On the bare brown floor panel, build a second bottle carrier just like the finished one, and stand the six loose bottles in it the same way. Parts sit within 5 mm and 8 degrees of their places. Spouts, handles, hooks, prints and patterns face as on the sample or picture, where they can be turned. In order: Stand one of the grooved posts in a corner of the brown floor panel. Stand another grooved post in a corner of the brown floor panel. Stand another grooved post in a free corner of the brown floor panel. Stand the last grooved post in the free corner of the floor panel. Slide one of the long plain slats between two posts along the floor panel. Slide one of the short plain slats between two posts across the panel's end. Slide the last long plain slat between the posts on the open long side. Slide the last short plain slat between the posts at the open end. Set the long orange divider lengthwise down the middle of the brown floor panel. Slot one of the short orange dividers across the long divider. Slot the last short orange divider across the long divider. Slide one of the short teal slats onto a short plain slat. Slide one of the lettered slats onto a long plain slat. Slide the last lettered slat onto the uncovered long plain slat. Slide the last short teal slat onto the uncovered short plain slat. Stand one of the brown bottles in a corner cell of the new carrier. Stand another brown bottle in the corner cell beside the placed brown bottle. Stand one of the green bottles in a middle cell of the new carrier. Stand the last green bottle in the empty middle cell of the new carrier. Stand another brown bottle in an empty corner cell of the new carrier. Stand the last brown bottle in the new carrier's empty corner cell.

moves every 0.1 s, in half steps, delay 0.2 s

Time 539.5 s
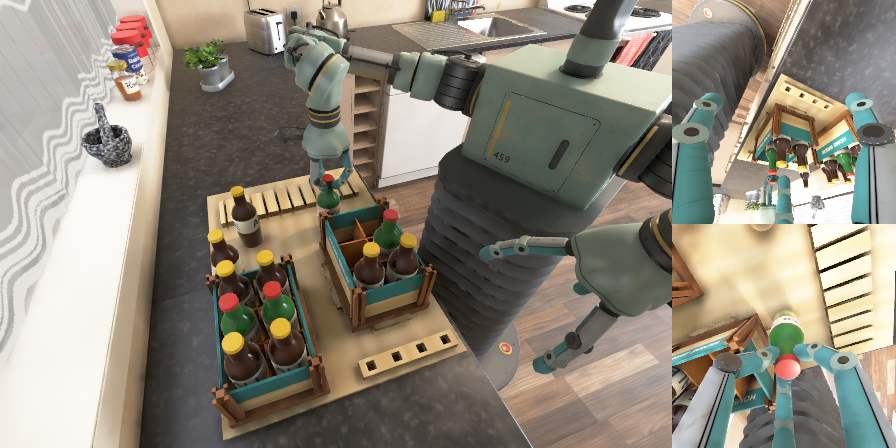C546 R494611392500600500552500585018t500486646i518511646m486508645e483563461 L565591307476594523474517405142t500582647i571459647m429460647e638564268

R504480501
R504462501
R504426501t500526484i467479475m531484475
R504398501
R503368499t500526483i467479474m532483474
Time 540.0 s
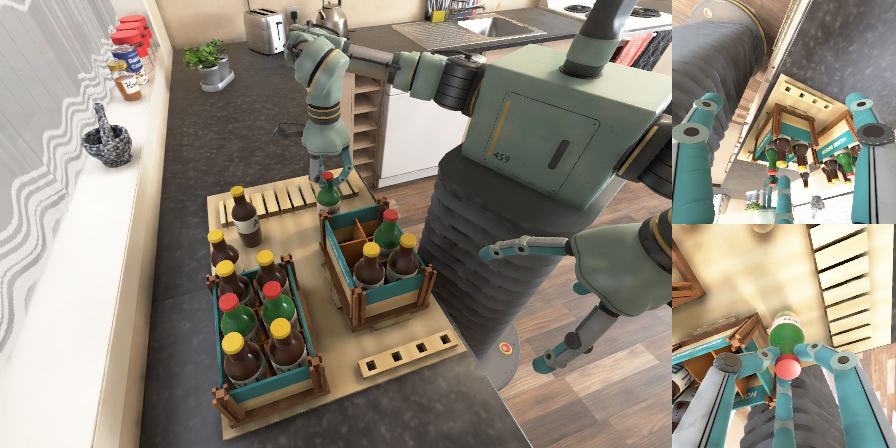C546 R494609392500600500552500585018t500486646i518511646m486508645e483562461 L565591307476594523474517405142t500582647i571459647m429460647e638564268

R506358496
R512358479500502500500
R521372457502504501500
R534400423502508501500
R544432397502512501500
